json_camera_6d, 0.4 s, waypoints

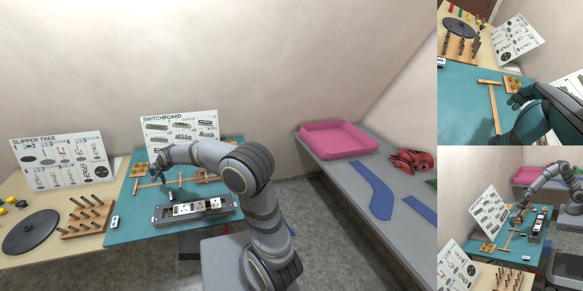R -270 148 658, -5 79 61, -82 -38 44, 56, tips 13 5 105, 18 74 105, 3 74 105. Base. Head -10 44. Camera 695, 0 -72 -69
{"arm": {"position": [-0.270, 0.148, 0.658], "rotation": [-0.576, 0.474, -0.665, -0.816, -0.380, 0.436], "gripper": 0.056, "thumb": [0.013, 0.005, 0.105], "index": [0.018, 0.074, 0.105], "middle": [0.003, 0.074, 0.105]}, "base": [0.000, 0.000, 0.000], "head": [-0.173, 0.766]}

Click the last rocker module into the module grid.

{"arm": {"position": [-0.255, 0.182, 0.663], "rotation": [-0.831, 0.534, -0.152, -0.499, -0.596, 0.629], "gripper": 0.056, "thumb": [0.012, 0.005, 0.104], "index": [0.018, 0.074, 0.105], "middle": [0.003, 0.074, 0.105]}, "base": [0.000, 0.000, 0.000], "head": [-0.173, 0.767]}
